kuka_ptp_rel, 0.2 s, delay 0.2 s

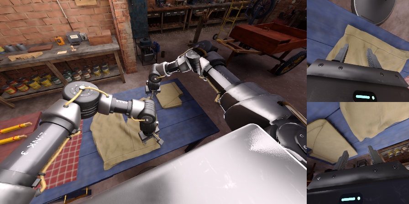R joints 91 20 -125 80 -48 -18 -14, 664 -229 937, 42 -8 -90, 25 97 3, 59. L joints 82 -19 -116 93 -66 -7 31, 331 -88 901, -4 0 -100, -15 99 1, 55. Torso joints 857. Base. Camera 121 -29 1547, 58 -23 -78, -37 -93 0

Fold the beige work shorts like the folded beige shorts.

R: PTP_REL {A1 -1.34, A2 -0.48, A3 -0.56, A4 -2.51, A5 3.95, A6 -0.45, A7 -6.48}
R: GRIP(60.5)
L: PTP_REL {A1 -0.66, A2 -1.51, A3 -0.13, A4 -2.02, A5 -0.35, A6 0.20, A7 -4.82}
SET_torso({t1 3.8})
